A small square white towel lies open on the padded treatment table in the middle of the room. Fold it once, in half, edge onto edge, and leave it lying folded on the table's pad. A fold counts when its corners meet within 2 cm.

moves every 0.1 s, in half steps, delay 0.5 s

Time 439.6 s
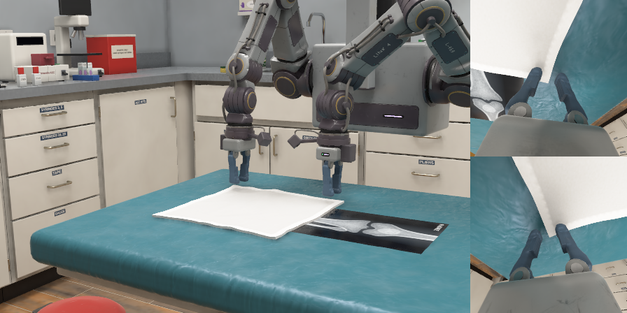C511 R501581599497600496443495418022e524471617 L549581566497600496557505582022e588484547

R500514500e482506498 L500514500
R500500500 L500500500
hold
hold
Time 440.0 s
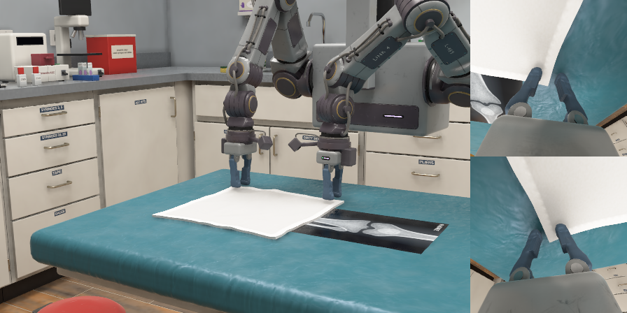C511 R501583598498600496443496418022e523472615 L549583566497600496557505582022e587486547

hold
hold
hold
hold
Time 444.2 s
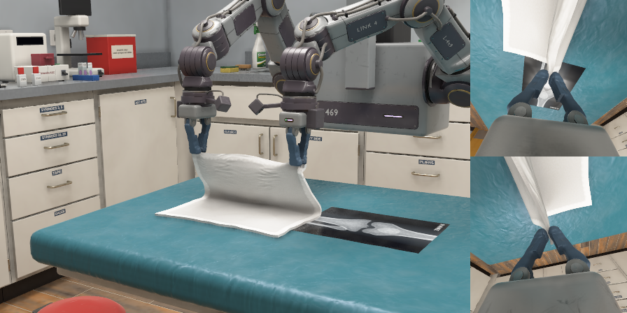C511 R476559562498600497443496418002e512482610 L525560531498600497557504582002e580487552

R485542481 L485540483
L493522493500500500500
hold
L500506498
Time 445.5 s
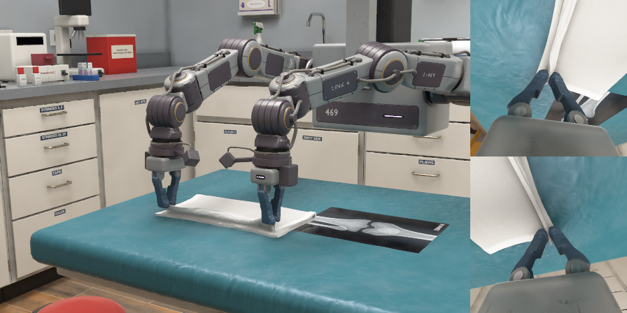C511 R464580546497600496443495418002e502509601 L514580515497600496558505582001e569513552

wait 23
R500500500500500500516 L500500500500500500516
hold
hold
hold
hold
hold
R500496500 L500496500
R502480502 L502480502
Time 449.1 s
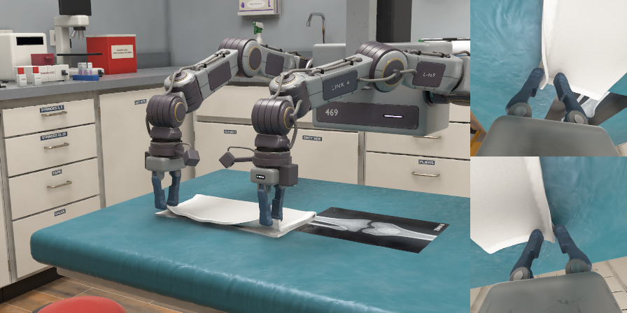C511 R464579546497600496443495418018e502508601 L514579516497600496558505582018e569512552

R551430571498500502540 L551428573498502502540
R545452562498500502540 L543450562496502501532
R529474540500500500540 L529472538
R513488519500500500540 L513488519
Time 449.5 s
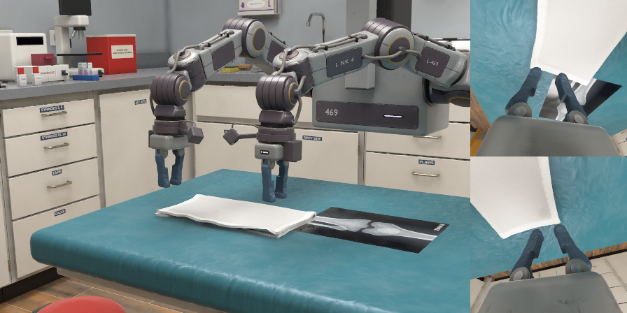C511 R468563552496600494443493418018e506492605 L519563522496600495557506582035e574497552

hold
hold
hold
hold
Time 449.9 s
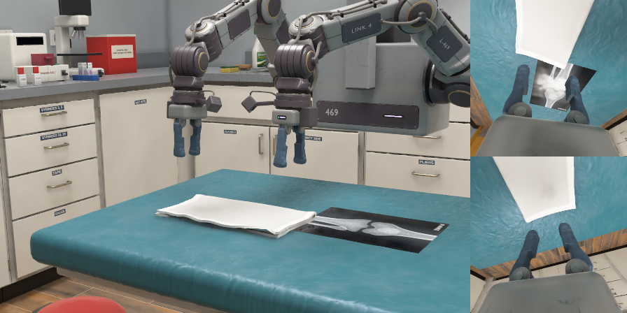C511 R475555561494600492443491418041e515477613 L525555531495600493558509581067e584483553

hold
hold
hold
hold
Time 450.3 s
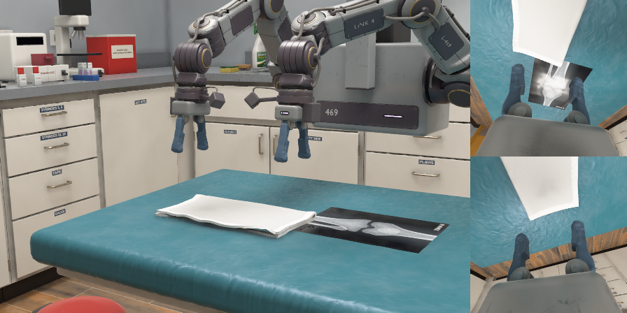C511 R475555562494600493443491418072e515476614 L525555532495600493558509581072e585482553

hold
hold
hold
hold
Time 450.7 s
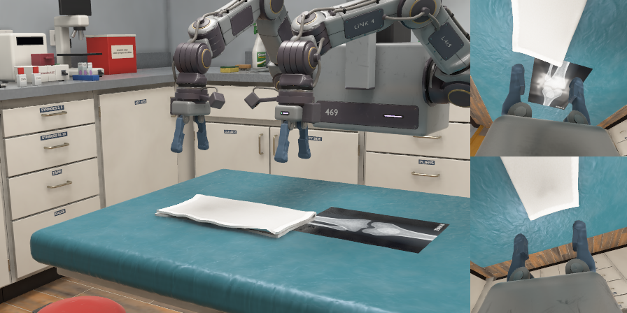C511 R475555562495600493443491418072e515477613 L525555532495600493558509581072e585482553

hold
hold
hold
hold
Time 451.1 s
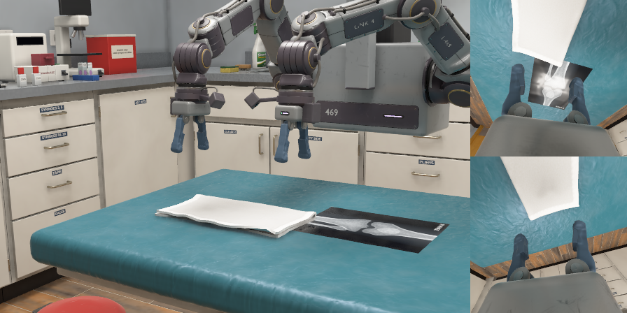C511 R475555562495600493443491418072e515477613 L525555532495600493558509581072e585482553

done
